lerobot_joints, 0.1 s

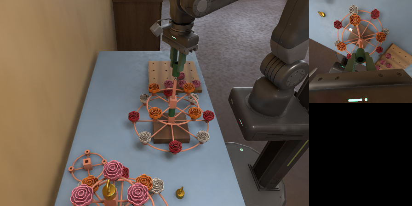R joints -16 16 91 0 73 -20, 465 50 325, 0 0 -100, 59 -81 0, 24. Torso joints 467. Base. Camera 571 662 727, -4 -73 -68, -100 4 2
{"j1.pos": -16.3, "j2.pos": 16.4, "j3.pos": 90.8, "j4.pos": -0.1, "j5.pos": 72.9, "j6.pos": -19.6, "grip.pos": 21, "t1.pos": 466.5, "forward.pos": 0.0, "left.pos": 0.0, "turn_left.pos": 0.0}

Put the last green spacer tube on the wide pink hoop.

{"j1.pos": -16.3, "j2.pos": 16.8, "j3.pos": 91.2, "j4.pos": -0.1, "j5.pos": 72.2, "j6.pos": -19.6, "grip.pos": 17, "t1.pos": 466.5, "forward.pos": 0.0, "left.pos": -0.2, "turn_left.pos": 0.0}
